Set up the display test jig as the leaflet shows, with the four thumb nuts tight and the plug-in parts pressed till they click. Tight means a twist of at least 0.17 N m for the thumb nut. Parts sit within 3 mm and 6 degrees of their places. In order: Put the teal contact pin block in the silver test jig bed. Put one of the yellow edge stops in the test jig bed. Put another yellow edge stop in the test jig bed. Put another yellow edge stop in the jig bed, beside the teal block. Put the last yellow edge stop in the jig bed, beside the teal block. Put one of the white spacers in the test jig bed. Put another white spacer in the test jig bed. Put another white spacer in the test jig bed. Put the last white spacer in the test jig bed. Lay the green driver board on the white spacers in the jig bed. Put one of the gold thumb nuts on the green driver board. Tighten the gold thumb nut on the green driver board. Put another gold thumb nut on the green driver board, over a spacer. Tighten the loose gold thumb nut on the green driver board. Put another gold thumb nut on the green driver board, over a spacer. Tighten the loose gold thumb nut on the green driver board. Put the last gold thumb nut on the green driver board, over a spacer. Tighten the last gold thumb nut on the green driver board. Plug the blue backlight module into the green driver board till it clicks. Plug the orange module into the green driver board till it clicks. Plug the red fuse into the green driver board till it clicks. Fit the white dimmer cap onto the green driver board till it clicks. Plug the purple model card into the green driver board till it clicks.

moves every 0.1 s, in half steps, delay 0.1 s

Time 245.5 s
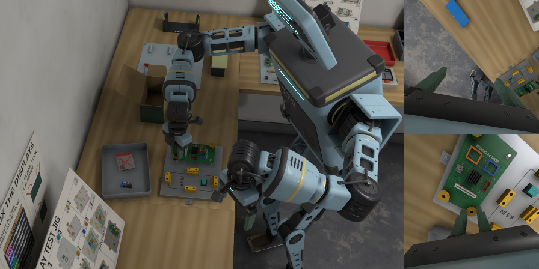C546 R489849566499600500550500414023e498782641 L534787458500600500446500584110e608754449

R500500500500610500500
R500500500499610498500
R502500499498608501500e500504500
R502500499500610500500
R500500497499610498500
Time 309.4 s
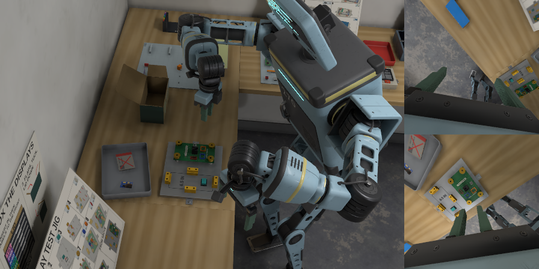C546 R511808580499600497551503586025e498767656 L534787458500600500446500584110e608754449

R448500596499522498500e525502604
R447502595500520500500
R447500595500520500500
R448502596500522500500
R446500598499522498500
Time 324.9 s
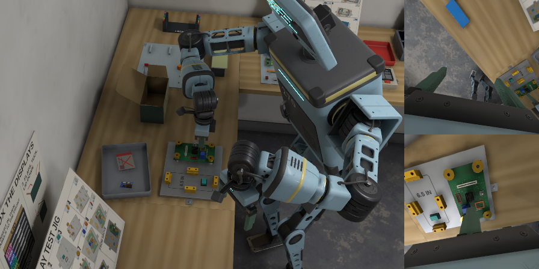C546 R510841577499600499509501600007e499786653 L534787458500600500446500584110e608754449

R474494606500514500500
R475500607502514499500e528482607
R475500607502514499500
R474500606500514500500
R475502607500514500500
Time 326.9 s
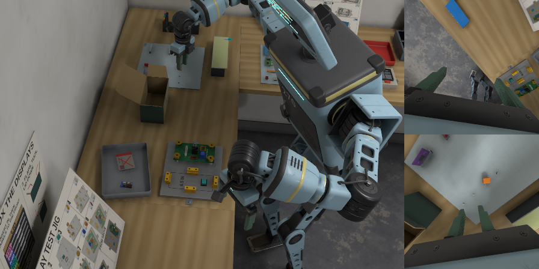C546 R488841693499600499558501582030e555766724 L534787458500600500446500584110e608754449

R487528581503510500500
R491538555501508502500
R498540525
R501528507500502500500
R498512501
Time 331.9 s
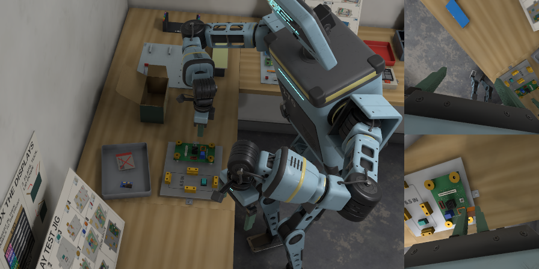C546 R511841582499600500507500600017e500786656 L534787458500600500446500584110e608754449

R508530475
R504522492
R502508499
hold
hold
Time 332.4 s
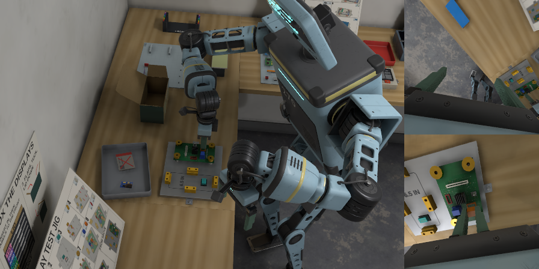C546 R513846577499600500505500600017e500789653 L534787458500600500446500584110e608754449

hold
R498504501
R498506501
R500506500
R500506500
R500508500
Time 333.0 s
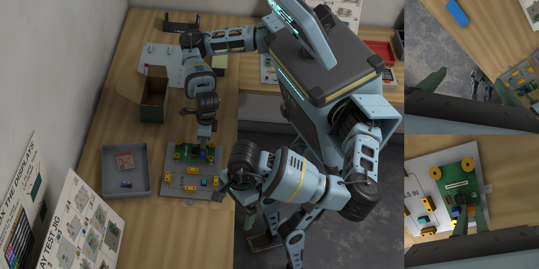C546 R513847577499600500505500600017e500790653 L534787458500600500446500584110e608754449

R500510500
R500510500
R500510500
R499510498
R500510500
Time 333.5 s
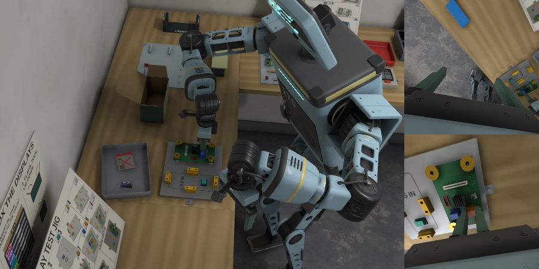C546 R513850577499600500505500600017e500791653 L534787458500600500446500584110e608754449

R500510500
R500516500
R500520500
R500524500
R500526500
R499502498
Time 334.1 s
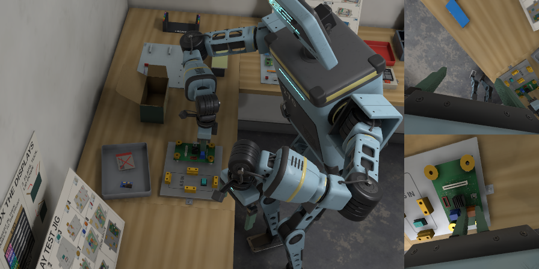C546 R513850577498600500505500600017e500791653 L534787459500600500446500584110e608754449

hold
hold
hold
hold
hold
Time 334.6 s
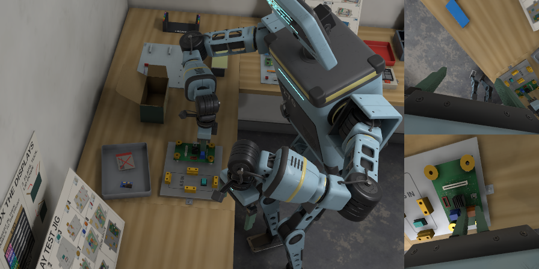C546 R513850577499600500505500600017e500791653 L534787458500600500446500584110e608754449

R499500498
hold
hold
hold
R500500500
hold
hold
hold
R500500500500500500510
R500500500500500500508
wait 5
R500482500
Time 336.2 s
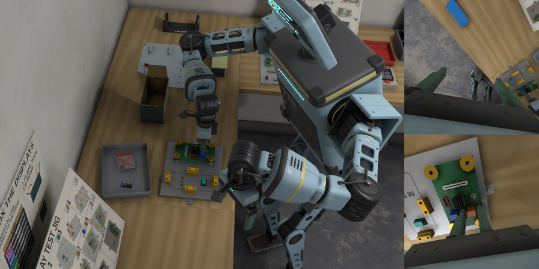C546 R513850577499600500505500600025e500791653 L534787458500600500446500584110e608754449

R498458501
R497430500
R500412500500502500492
R500400500
R498394501
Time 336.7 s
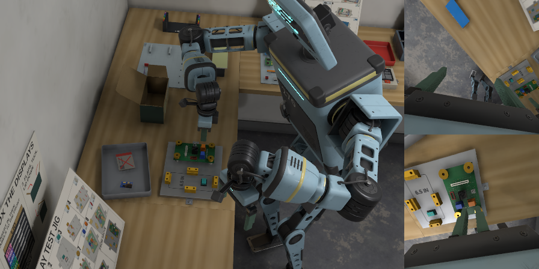C546 R513831578498600499506501600017e498783653 L534787458500600500446500584110e608754449

R493396511e494440505
R488402526
R474424553
R462452576
R454476591
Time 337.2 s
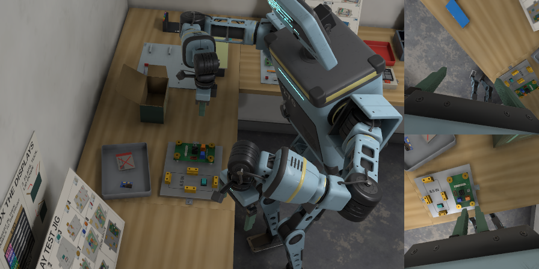C546 R508809588499600499506501600017e499771663 L534787458500600500446500584110e608753449

R452492598
R452500598 L500500500
R452502598
R451502597
R452502598
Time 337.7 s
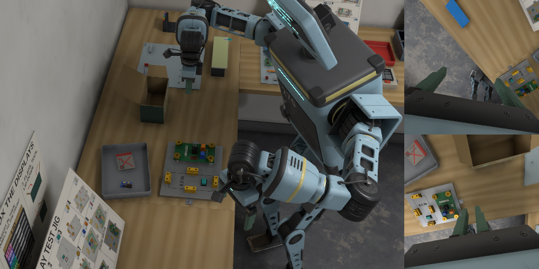C546 R495808614499600499505501600017e509771688 L534787458500600500446500584110e608753449

R452502598
R452500598
R452500598
R452500598
R451500597
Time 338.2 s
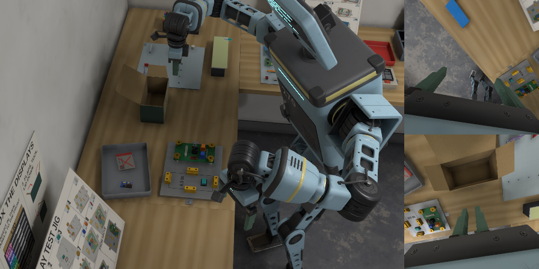C546 R482808640499600499505501600017e522771704 L534787458500600500446500584110e608753449

R451502597
R452502598
R453500597
R452500595
R451500597502500499500
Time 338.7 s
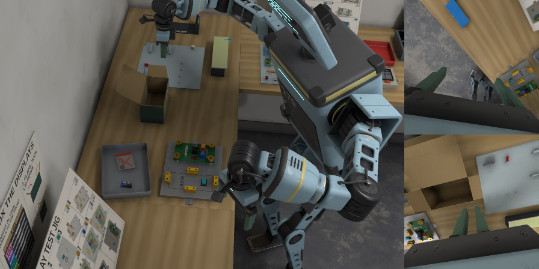C546 R469808666499600499505501600017e530770711 L534787458500600500446500584110e608753449

R452500598
R453502597e503492503
R453502597
R452502595
R453518590
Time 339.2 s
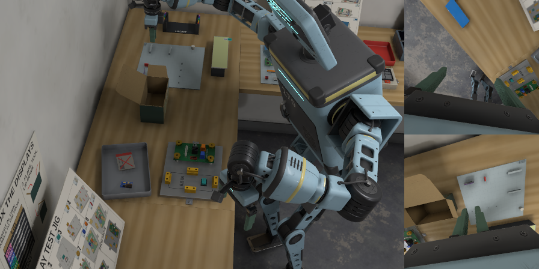C546 R456808693500600499505501600017e529769710 L534787458500600500446500584110e608754449

R457540583
R468568561
R482592534
R492606512
R498608501
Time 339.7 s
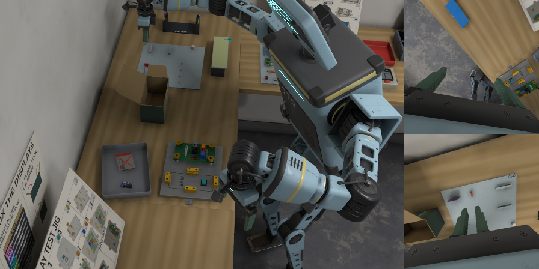C546 R449828707500600499505501600017e526773707 L534787458500600500446500584110e608754449

R502600499
R502588499
R500570500
R500552500
R499530498
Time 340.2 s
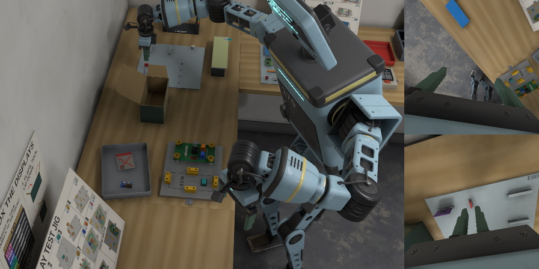C546 R449849707499600499505501600017e524780705 L534787458500600500446500584110e608754449

hold
hold
hold
R500512497
R499524496
R499526498
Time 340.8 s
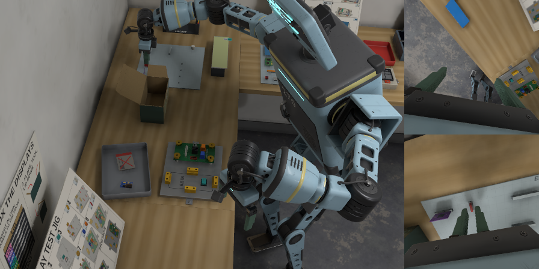C546 R449853706499600500506501600017e524781704 L534787458500600500446500584110e608754449

R499520498
R500510500
hold
hold
R500500500500500500483
hold
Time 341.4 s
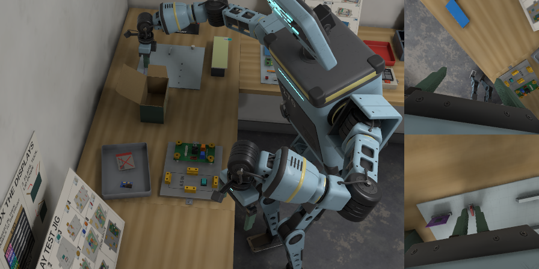C546 R448855706499600500506501600017e523782703 L534787458500600500446500584110e608754449

hold
hold
R500500500
hold
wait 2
R500478500
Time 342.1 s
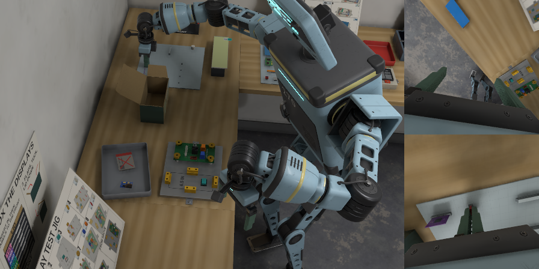C546 R448855706499600500506501600004e523782703 L534787458500600500446500584110e608754449

R500450500
R498424501
R500408500
R500398500
R499394498
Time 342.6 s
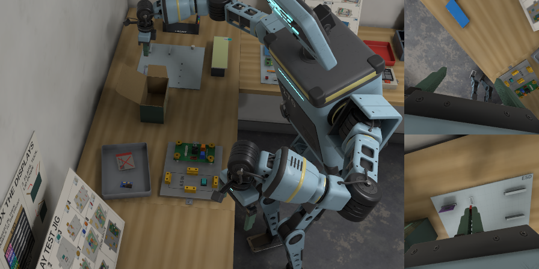C546 R448835706499600499505501600004e526776707 L534787458500600500446500584110e608754449

R500394497e498470501
R504396489e497470500
R513410466e503478503
R522428439e512484508
R531456419
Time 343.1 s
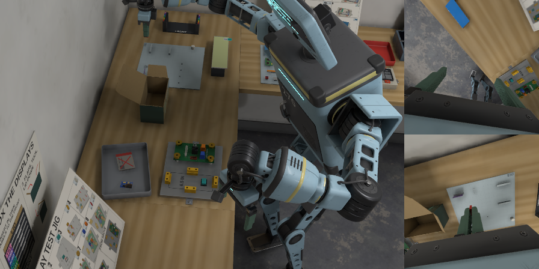C546 R451810699499600500505501600004e527769708 L534787458500600500446500584110e608754449

R536482407
R538496400
R540500398
R540502398
R540502398
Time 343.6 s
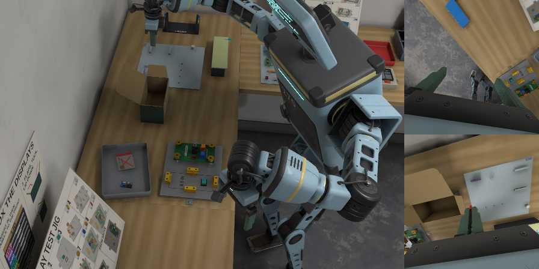C546 R462807673499600500505500600004e528769709 L534787458500600500446500584110e608754449

R539502397
R540502398
R540502398e471498475
R538500400
R538498400
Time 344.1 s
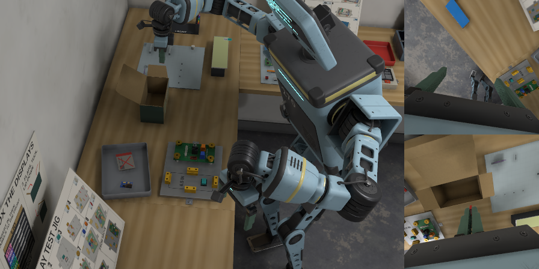C546 R472808646499600500506500600004e521770703 L534787458500600500446500584110e607754449

R540498398
R540502398
R538500400
R538500400
R538500400498500501500
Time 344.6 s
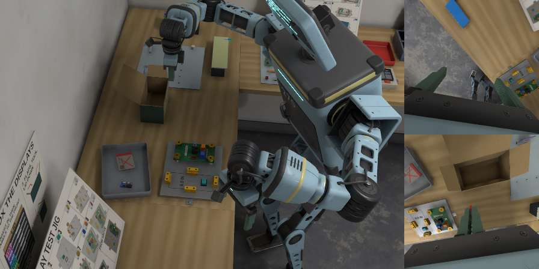C546 R483807619500600500506500600004e510771689 L534787458500600500446500584110e607754449

R538500400e461496429
R538500400
R538498400
R540502401
R540500398e474484410
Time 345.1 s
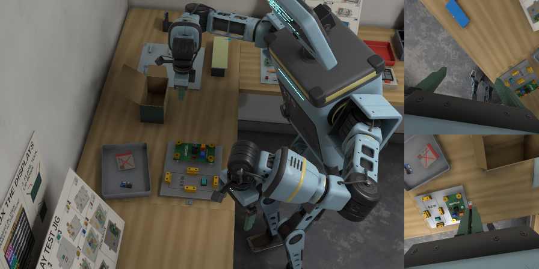C546 R493807592499600500506500600004e500771667 L534787458500600500446500584110e608754449

R541502400e481472412
R538510402e486484409
R536526409e492504413
R527560430
R517584455
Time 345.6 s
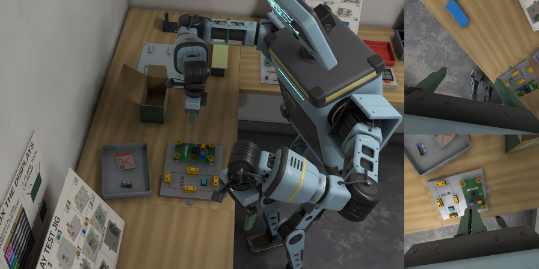C546 R503814568499600500506500600004e497770644 L534787458500600500446500584110e608754449

R509600479
R503604495
R500596500
R500582500
R500564500500498500500
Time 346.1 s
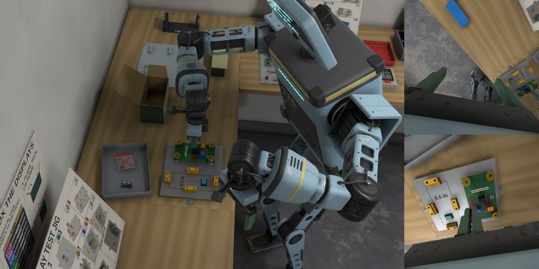C546 R504839565499600500506500600004e498783642 L534787458500600500446500584110e608754449

R500546500
R500524500
R500508500
hold
hold
R501500502
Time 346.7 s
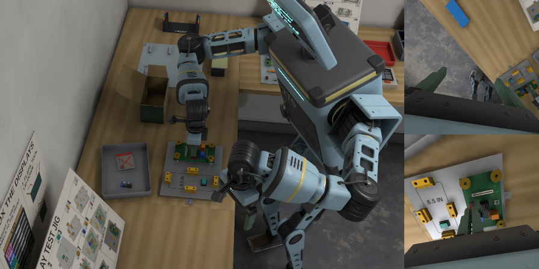C546 R504846565499600500505500600004e499786641 L534787458500600500446500584110e608754449

R501504502
R500506503
R498506501499500498500
R500506500
R500508500
R500510500
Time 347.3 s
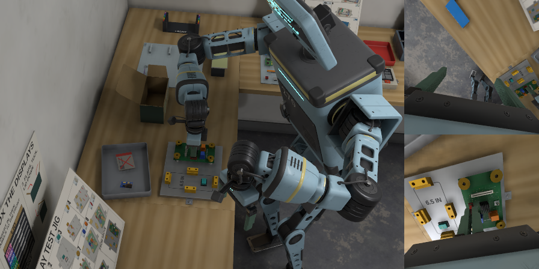C546 R504847565500600499505501600004e499787642 L534787458500600500446500584110e608754449

R500510500
R500510500
R500510500
R500512500
R500516500
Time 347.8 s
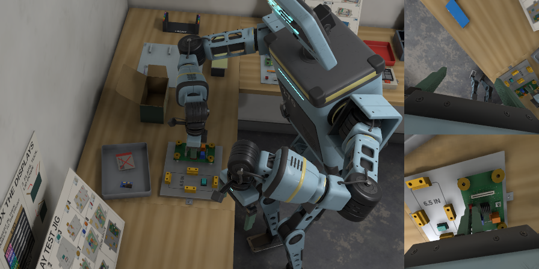C546 R504849565500600499505501600004e499788642 L534787458500600500446500584110e608754449

R498520501
R498520501
R498522501
R498526501
R498528501
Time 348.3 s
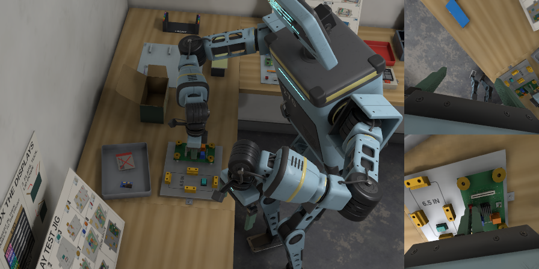C546 R504850565500600499505501600004e499789642 L534787459500600500446500584110e608754449

R497502500
hold
hold
hold
hold
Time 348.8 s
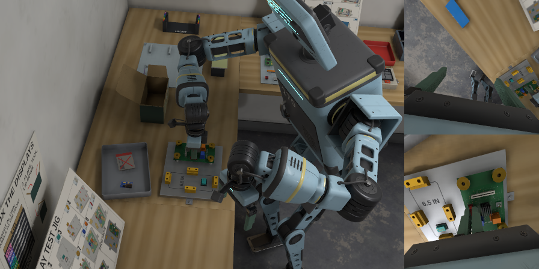C546 R504850565500600499505501600004e499789642 L534787458500600500446500584110e608754449

hold
R498502501500500500510
R498502501500500500509
hold
hold
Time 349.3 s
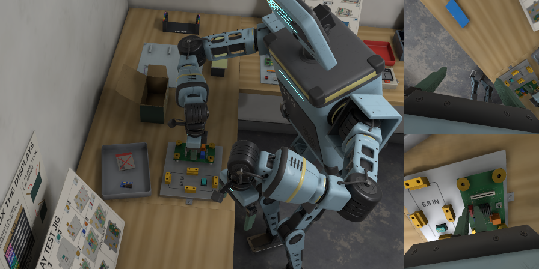C546 R504850566500600499505501600013e499789642 L534787458500600500446500584110e608754449

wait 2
R500486500
R500464503500498500500
R497448521500492500500
R494442549500484500500
R490452579500478500517
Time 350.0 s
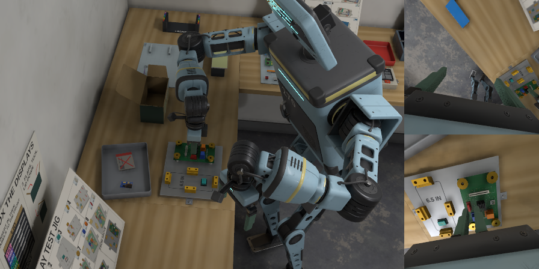C546 R504840570500600499499501600013e498784647 L534787458500600500446500584110e608754449

R488472597500474500500
R488490607500474500500
R488498610500474500500
R488500610502474499500e535482607
R488500610503474500500
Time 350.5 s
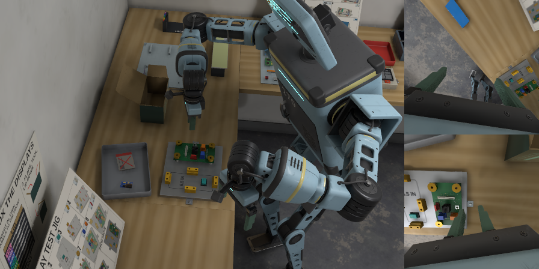C546 R500837598500600499475501597030e504780676 L534787458500600500446500584110e608754449

R488500610501474502500
R488502610500474500500
R488500610500474500500
R489500608502474499500 L500500500
R491500610502474499500
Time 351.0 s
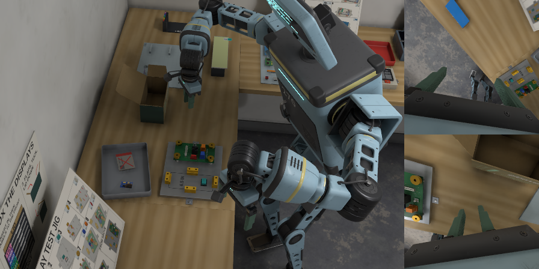C546 R497837628500600499452501588030e520776701 L534787458500600500446500584110e608754449

R493500610500474500500
R496500610500474500500
R499500611501472502500
R501500609501472502500
R502500611502474499500
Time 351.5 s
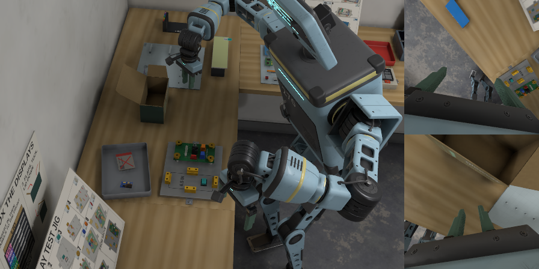C546 R496837657499600499432500573030e542770718 L534787458500600500446500584110e608754449

R503500610502474499500e579484535
R506500610500474500500e579488528
R505498608500474500500
R505498611500474500500
R505502611500472500500
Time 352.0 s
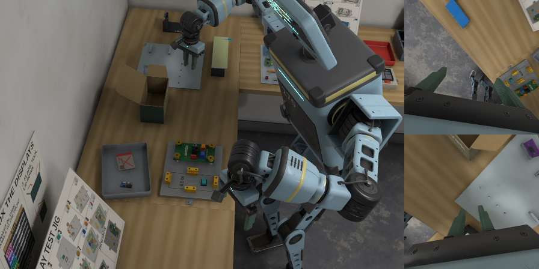C546 R497836687500600499417500555030e562765725 L534787458500600500446500584110e608754449

R505500611501472502500e552492509
R505500608503474500500e542496506
R505500608502474499500e532496504
R505500611500474500500e525496502
R505500611501474502500e520498502
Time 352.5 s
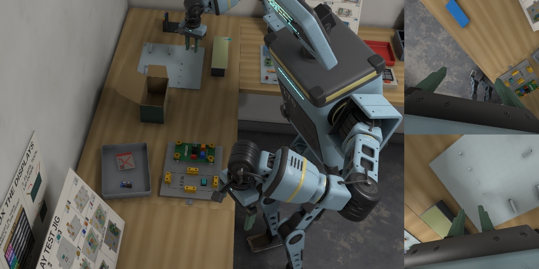C546 R498837717499600499406500533030e573764727 L534787458500600500446500584110e608754449

R505504608501472502500e508502501
R504512607500472500500e497504500
R505530593500476500500e492510499
R503550568503478500500
R499558540503482500500
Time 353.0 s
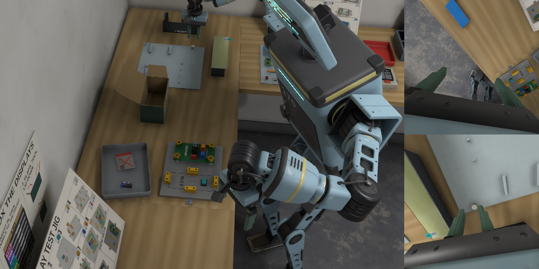C546 R500843742499600499401499511030e572766727 L534787458500600500446500584110e608754449

R501552517
R501534504500496500500
R500516500
hold
hold
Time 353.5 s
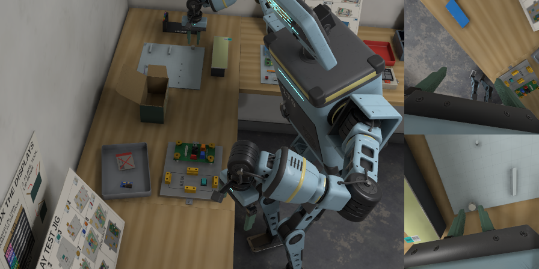C546 R500851744499600499400499506030e569767727 L534787458500600500446500584110e608754449

hold
R499516498
R499530498
R499534498
R500528500
hold
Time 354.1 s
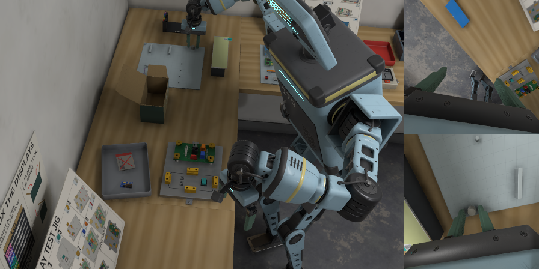C546 R499857744499600499400499506030e566768726 L534787458500600500446500584110e608754449

R500504500
hold
R500500500500500500470
R500500500
hold
hold
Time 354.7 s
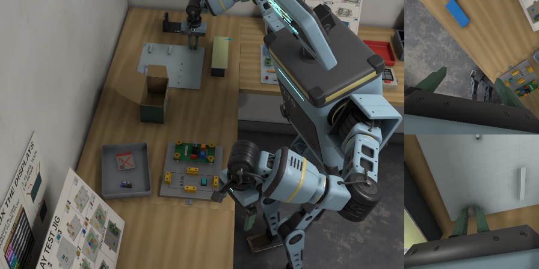C546 R499858744499600499400499506017e565768726 L534787458500600500446500584110e608754449

hold
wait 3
R500478500
R499454496e524498503
R499434480
R498426457
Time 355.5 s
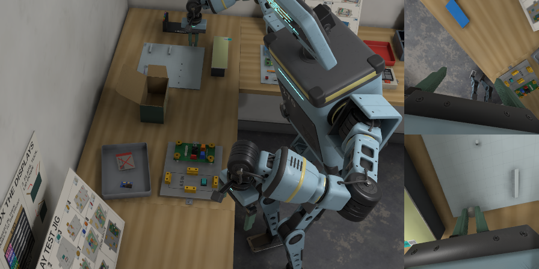C546 R499851743499600499400499506017e568767726 L534787458500600500446500584110e608754449

R496442430
R495464410
R495484397e503498500
R493496393e492504499
R493502393e483504499
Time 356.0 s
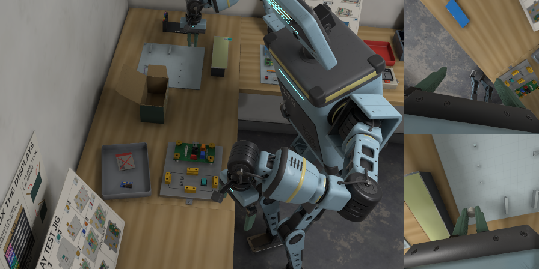C546 R498840719499600500400499506017e572764727 L534787458500600500446500584110e608754449

R495502395e477504498
R493500393e468504496
R493500393e458506494
R495502392500500500500e454510492
R493500393
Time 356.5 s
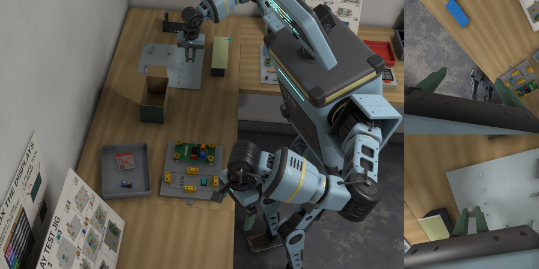C546 R497840690499600500400499506017e562766725 L534786458500600500446500584110e608754449

R496502393
R493498393
R495500395
R495500395
R496502393
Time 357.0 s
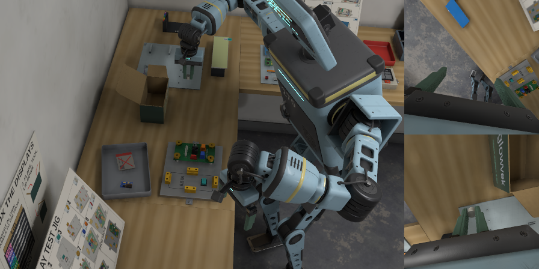C546 R495840662499600500400499506017e544770719 L534787458500600500446500584110e608754449

R498502392
R499500393e419514448
R505500394
R508498394498498501500
R513502395
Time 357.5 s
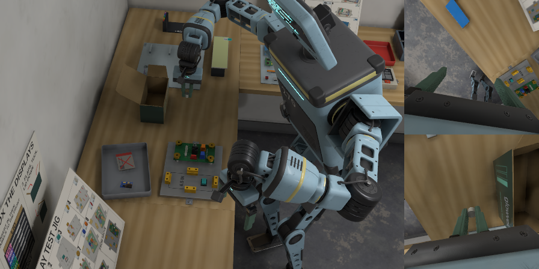C546 R496840633499600500400499505017e523775704 L534787458500600500446500584110e608754449

R515500393
R516500395
R516500395e440510410
R518500394
R519500395
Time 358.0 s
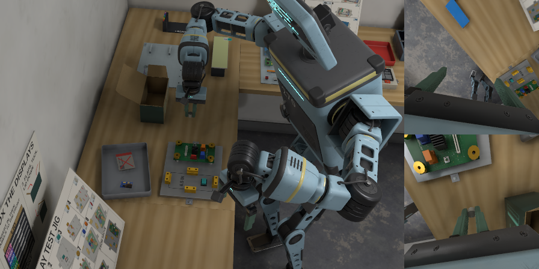C546 R500840605499600500400499505017e506779681 L534787458500600500446500584110e608754449

R519502398
R516506408
R512512422
R509520445
R505524469
